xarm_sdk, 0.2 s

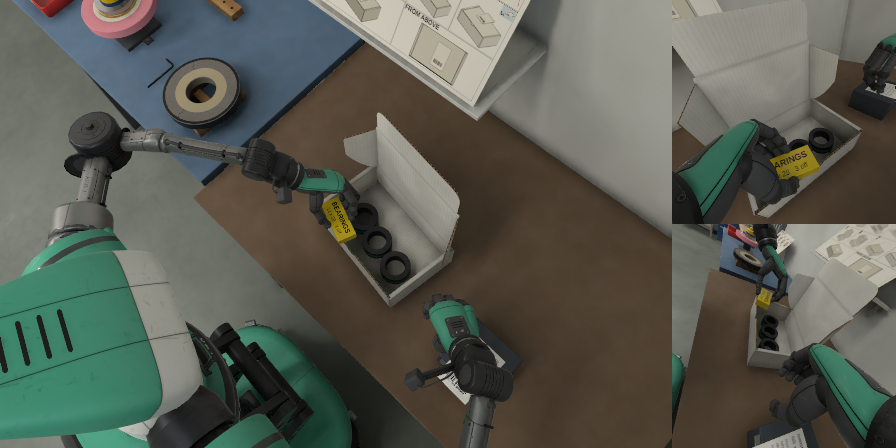R 460 -231 139, -5 15 -99, 54 84 9, 36, tips 15 21 124, 21 72 125, 4 72 126, -13 73 122, -28 74 109. L 485 64 131, -15 -43 -89, -94 34 0, 35, tips 15 -20 124, 22 -70 125, 4 -70 125, -13 -70 122, -28 -69 109. Base. Camera 274 -328 1183, 17 34 -92, 74 -67 -11
right.set_servo_cartesian([460.5, -231.2, 139.3, 174.5, -7.2, 148.0])
right.set_gripper_position(320)
right.move_thumb(14.6, 20.9, 124.0)
right.move_index(21.0, 72.0, 125.4)
right.move_middle(3.8, 72.3, 125.5)
right.move_ring(-12.9, 72.8, 122.0)
right.move_little(-28.0, 74.3, 109.3)
left.set_servo_cartesian([485.5, 63.6, 131.0, -179.9, -26.9, -110.1])
left.set_gripper_position(310)
left.move_thumb(15.4, -19.7, 124.3)
left.move_index(21.6, -69.6, 125.3)
left.move_middle(4.3, -69.7, 125.4)
left.move_ring(-12.6, -69.8, 121.8)
left.move_little(-27.9, -68.9, 109.3)
base.move(0.0, 0.0, 0.0)

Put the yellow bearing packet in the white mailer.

right.set_servo_cartesian([460.3, -231.2, 139.4, 174.5, -7.2, 148.0])
right.set_gripper_position(319)
right.move_thumb(14.7, 21.0, 124.0)
right.move_middle(3.8, 71.9, 125.5)
right.move_ring(-12.9, 73.6, 122.5)
right.move_little(-28.0, 73.7, 109.3)
left.set_servo_cartesian([501.2, 17.8, 126.1, -179.9, -26.9, -116.4])
left.set_gripper_position(177)
left.move_thumb(15.0, -37.9, 120.4)
left.move_index(21.2, -60.7, 123.4)
left.move_middle(3.8, -63.9, 124.2)
left.move_ring(-12.5, -68.2, 121.1)
left.move_little(-27.7, -67.9, 109.1)
base.move(-0.2, 0.0, 0.0)
